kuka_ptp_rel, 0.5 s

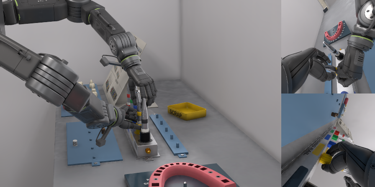R joints 66 44 -110 103 -46 -27 43, 543 -71 55, 91 7 -41, -7 100 0, 23, tips 13 23 104, 20 60 105, 6 58 105, -8 34 51, -18 33 46. L joints 95 14 -114 86 88 -32 14, 538 -70 131, 0 2 -100, -48 88 2, 30, tips 13 -18 104, 18 -60 105, 3 -61 105, -11 -61 102, -24 -62 92. Torso joints 809. Base. Camera 329 -1433 514, 15 96 -25, 99 -16 -3

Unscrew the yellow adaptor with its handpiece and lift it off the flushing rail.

R: PTP_REL {A1 -25.21, A2 0.87, A3 36.93, A4 -5.40, A5 -23.81, A6 31.67, A7 4.50}
R: GRIP(7.5)
R: SET_ring({ring_x 0.1, ring_y 0.4, ring_z -2.4})
R: SET_little({little_x -0.3, little_y 1.1, little_z -1.9})
L: PTP_REL {A1 -10.92, A2 -8.61, A3 18.06, A4 -25.87, A5 19.32, A6 -33.24, A7 -64.68}
L: GRIP(15.2)
L: SET_thumb({thumb_x -0.3, thumb_y -7.4, thumb_z 0.0})
L: SET_index({index_x 0.0, index_y 9.3, index_z 0.0})
L: SET_middle({middle_x 0.2, middle_y 7.4, middle_z 0.0})
L: SET_ring({ring_x 0.0, ring_y 10.7, ring_z -0.1})
L: SET_little({little_x 0.5, little_y 9.3, little_z 0.0})
